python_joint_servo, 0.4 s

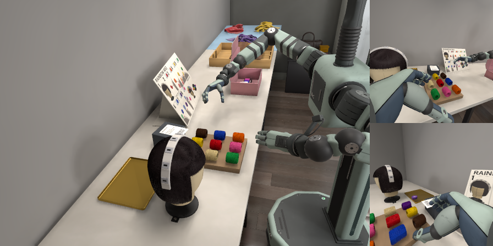R joints 120 55 42 105 -7 -14 -28, 542 -117 170, -8 79 -61, 95 24 20, 64, tips 12 1 105, 18 77 106, 3 78 106, -10 78 102. L joints 107 114 92 129 43 -40 -39, 338 284 229, -8 -83 -56, -98 17 -11, 81, tips 13 10 103, 18 -89 104, 3 -90 105, -11 -90 102. Torso joints 641. Base. Camera 509 1077 769, 13 -85 -51, -99 -10 -8
right.servo_j([2.088, 0.952, 0.725, 1.835, -0.126, -0.239, -0.497])
right.gripper.move(0.064)
right.move_thumb(0.012, 0.001, 0.105)
right.move_index(0.018, 0.077, 0.106)
right.move_middle(0.003, 0.078, 0.106)
right.move_ring(-0.010, 0.078, 0.102)
left.servo_j([1.876, 1.982, 1.597, 2.245, 0.748, -0.698, -0.686])
left.gripper.move(0.081)
left.move_thumb(0.013, 0.010, 0.103)
left.move_index(0.018, -0.089, 0.104)
left.move_middle(0.003, -0.090, 0.105)
left.move_ring(-0.011, -0.090, 0.102)
torso.move(0.641)
base.move(0.000, 0.000, 0.000)

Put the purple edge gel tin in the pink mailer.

right.servo_j([2.093, 0.958, 0.723, 1.842, -0.124, -0.238, -0.500])
right.move_index(0.018, 0.078, 0.106)
right.move_middle(0.003, 0.077, 0.106)
left.servo_j([1.878, 1.987, 1.601, 2.252, 0.750, -0.699, -0.683])
left.move_middle(0.003, -0.089, 0.105)
base.move(0.066, 0.084, 0.108)
